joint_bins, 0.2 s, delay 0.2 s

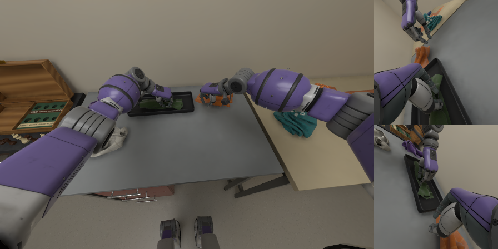R joints 87 46 -81 90 67 -38 0, 581 -141 893, 14 0 -99, 70 71 9, 7, tips 15 31 124, 15 62 125, 6 44 75, -10 40 66. L joints 79 8 -37 35 70 -67 -85, 637 65 841, 18 0 -98, -8 100 -1, 8, tips 15 -31 124, 16 -63 125, 6 -44 75, -10 -40 66. Torso joints 465. Base. Head -5 55. Camera 142 -6 1342, 57 -5 -82, -9 -100 0

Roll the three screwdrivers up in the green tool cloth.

128 128 128 128 128 128 128 18 128 128 128 128 128 128 128 128 128 128 128 128 132 123 130 112 130 130 114 21 128 128 128 128 128 128 128 128 128 128 128 128 128 128 128 128 128 128
